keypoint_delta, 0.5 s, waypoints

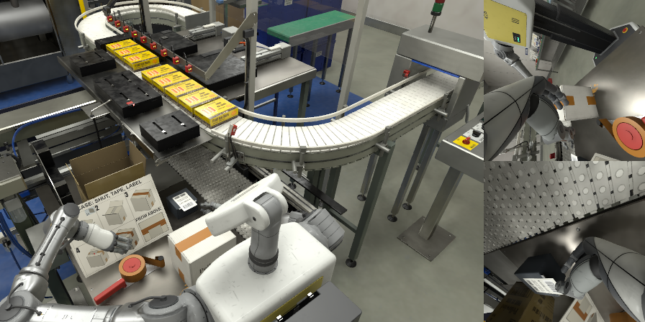R -173 1286 1257, -93 0 37, 0 100 0, 10, tips 15 32 134, 16 69 135, 7 47 80, -11 43 71. L -435 1073 858, 26 79 56, -91 0 42, 46, tips 14 -20 134, 25 -81 135, 7 -82 136, -12 -82 131. Base. Camera 1362, 1 62 78, 100 -1 0

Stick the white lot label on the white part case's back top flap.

R457500515500495501500504501t500500500i499501500m500500500r501500500 L500500500495500502503500498t500500500 B500500500
